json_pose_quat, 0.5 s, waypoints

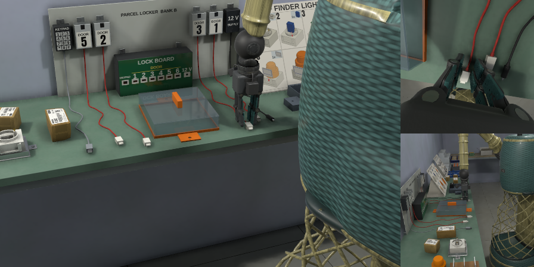R 529 -89 25, 0 0 -100, -40 -92 0, 25. Camera -577 1006 780, 68 -56 -46, -63 -77 1
{"arm": {"position": [0.529, -0.089, 0.025], "rotation": [0.000, -0.979, 0.204, 0.002], "gripper": 0.025}}

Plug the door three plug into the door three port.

{"arm": {"position": [0.529, -0.089, 0.016], "rotation": [0.001, -0.979, 0.204, 0.000]}}
